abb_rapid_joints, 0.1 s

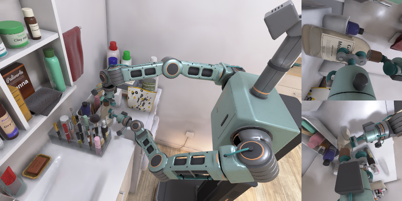R joints 100 -16 25 29 52 -63 80, 695 -63 1053, -1 0 -100, -95 31 1, 0. L joints 48 2 90 60 -49 30 -41, 696 -60 970, 98 -22 0, 0 1 100, 0. Torso joints 793. Camera 386 598 1736, 9 -75 -66, -97 -22 13
T_ROB_R: MoveAbsJ [100.4,-15.7,24.8,29.3,51.7,-62.7,80.1], vmax, fine, tool0;
T_ROB_R: g_MoveTo 0.0;
T_ROB_L: MoveAbsJ [47.9,1.6,89.8,59.9,-48.8,30.3,-40.6], vmax, fine, tool0;
T_ROB_L: g_MoveTo 0.0;
Set_torso [792.6];

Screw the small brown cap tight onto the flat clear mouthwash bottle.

T_ROB_R: MoveAbsJ [97.2,-16.1,21.1,25.8,48.1,-67.6,83.1], vmax, fine, tool0;
T_ROB_L: MoveAbsJ [48.1,1.3,90.0,60.4,-48.8,31.6,-41.5], vmax, fine, tool0;
Set_torso [791.6];
